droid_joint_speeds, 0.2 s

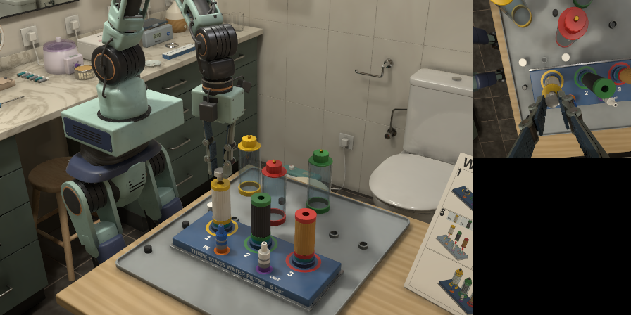R joints -5 20 -23 108 9 54 -122, 464 -112 199, 0 -1 -100, 99 17 0, 24. Torso joints 435. Base. Camera 1167 -946 794, -55 70 -47, 79 61 -2

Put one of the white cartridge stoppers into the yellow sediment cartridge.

[0.02, 0.06, 0.02, 0.03, 0.03, -0.09, -0.02, 0.89, 0.000, 0.000, 0.000, 0.00]
